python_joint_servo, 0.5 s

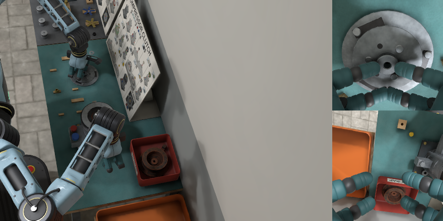R joints 115 82 -101 126 -79 99 129, 370 -314 237, 0 0 -100, -9 100 0, 32, tips 19 -24 109, 19 24 109, -19 24 110, -19 -24 109. L joints 89 51 -118 110 -101 63 -63, 416 209 4, 0 0 -100, -57 -82 0, 15, tips 19 15 107, 19 -16 108, -19 -5 107, -19 4 107. Torso joints 697. Base. Camera 135 -960 1553, 30 48 -82, 93 -35 13
right.servo_j([1.999, 1.427, -1.764, 2.192, -1.386, 1.723, 2.257])
right.gripper.move(0.032)
right.move_thumb(0.019, -0.024, 0.109)
right.move_index(0.019, 0.024, 0.109)
right.move_middle(-0.019, 0.024, 0.110)
right.move_ring(-0.019, -0.024, 0.109)
left.servo_j([1.558, 0.885, -2.067, 1.913, -1.762, 1.100, -1.104])
left.gripper.move(0.015)
left.move_thumb(0.019, 0.015, 0.107)
left.move_index(0.019, -0.016, 0.108)
left.move_middle(-0.019, -0.005, 0.107)
left.move_ring(-0.019, 0.004, 0.107)
torso.move(0.697)
base.move(0.000, 0.000, 0.000)

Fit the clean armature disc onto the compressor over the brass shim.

right.servo_j([1.998, 1.429, -1.764, 2.193, -1.386, 1.722, 2.257])
right.gripper.move(0.033)
right.move_thumb(0.019, -0.025, 0.109)
right.move_ring(-0.019, -0.024, 0.108)
left.servo_j([1.587, 0.904, -2.051, 1.941, -1.740, 1.131, -1.108])
left.gripper.move(0.001)
left.move_thumb(0.019, 0.001, 0.097)
left.move_index(0.019, 0.005, 0.089)
left.move_middle(-0.019, 0.014, 0.089)
left.move_ring(-0.019, -0.015, 0.088)
